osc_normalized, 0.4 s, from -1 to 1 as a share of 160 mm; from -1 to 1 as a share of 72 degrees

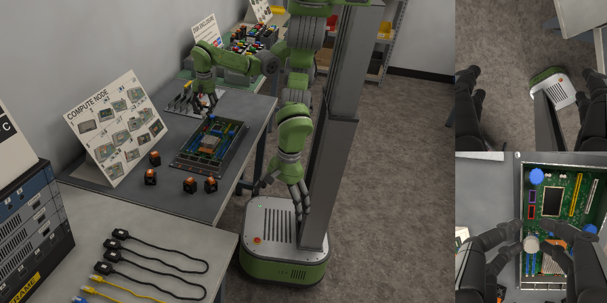R 433 32 120, -3 -3 -100, -99 12 2, 21, tips 18 -18 146, 18 18 146, -18 19 147, -18 -19 147. L 115 607 179, 0 0 -100, 81 -58 0, 126, tips 18 74 147, 18 -74 147, -18 -74 147, -18 74 147. Base. Camera 197 1362 863, 8 -81 -58, -99 -13 4

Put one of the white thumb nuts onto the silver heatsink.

[-0.093, 0.584, 0.001, 0.005, 0.014, 0.293, 0.67, 0.000, 0.000, 0.000, 0.000, 0.000, 0.000, 0.000, -0.006, -0.006, 0.000, 0.006, -0.006, 0.000, 0.000, 0.000, 0.000, 0.000, 0.000, -1.00, 0.000, 0.000, 0.000, 0.000, 0.000, 0.000, 0.000, 0.000, 0.000, 0.000, 0.000, 0.000, 0.000, 0.000, 0.000]
